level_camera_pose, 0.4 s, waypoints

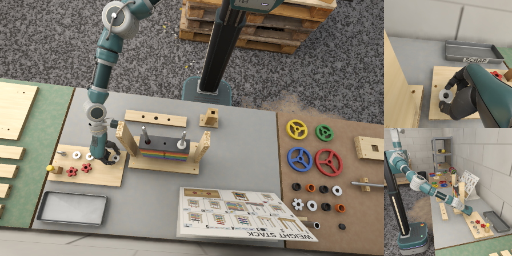R -231 887 180, 42 89 -20, -42 0 -91, 13, tips 15 27 124, 16 66 125, 7 44 64, -10 40 57, -21 40 52. Base. Camera 933, 10 93 34, 99 -10 0
R442722295542589480458500409013t500500500i500500500m500500500r500500500l500500500 B500500500

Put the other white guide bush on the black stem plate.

R442719295542589480458500409000t503518495i502483495m500501498r499502498l500502498
